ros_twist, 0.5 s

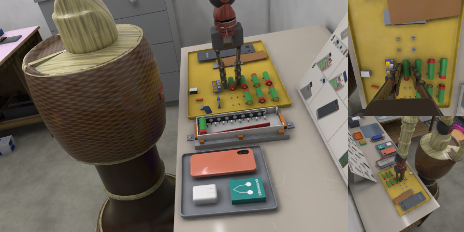R 420 67 789, 0 0 -100, 100 8 0, 27. Camera 435 -822 1314, -20 79 -58, 98 11 -19

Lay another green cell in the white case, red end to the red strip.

twist: {linear: {x: -0.001, y: 0.000, z: 0.000}, angular: {x: 0.00, y: -0.01, z: 0.00}}
gripper: {position: 0.012}
